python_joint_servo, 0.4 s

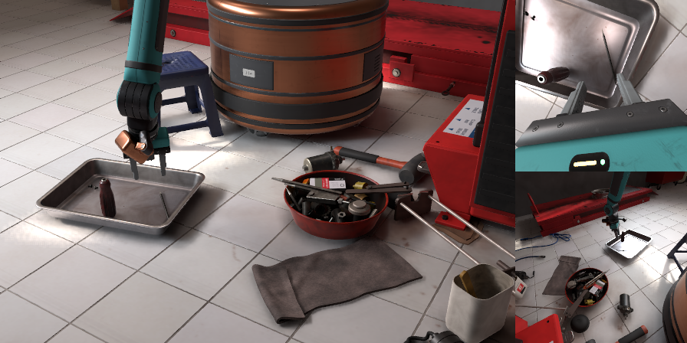R joints -53 66 91 -14 37 -26, 549 600 137, -2 -26 -97, -100 -1 2, 56. Camera 559 1918 836, -19 -86 -48, -98 22 -1
arm.servo_j([-0.928, 1.148, 1.583, -0.237, 0.641, -0.454])
arm.gripper.move(0.056)

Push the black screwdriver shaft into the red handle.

arm.servo_j([-0.936, 1.195, 1.668, -0.170, 0.341, -0.553])
